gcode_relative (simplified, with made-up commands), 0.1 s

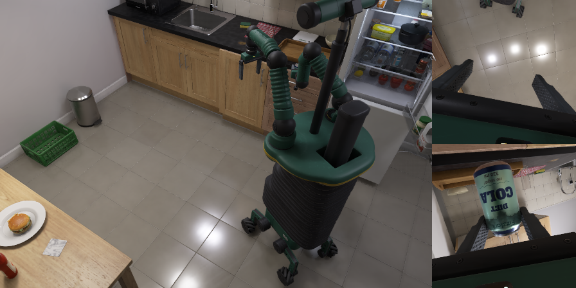R 577 -354 361, 80 -58 -17, 59 81 -1, 58. L 525 85 473, 0 0 -100, 0 100 0, 110. Base. Camera -801 1074 1513, 62 -35 -70, -50 -87 -1

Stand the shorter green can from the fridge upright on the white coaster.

T1 G91 G1 X0.0 Y0.0 Z0.0 A0.0 B0.0 C0.0 S48.0
M100 (base) 16.5 9.9 2.3
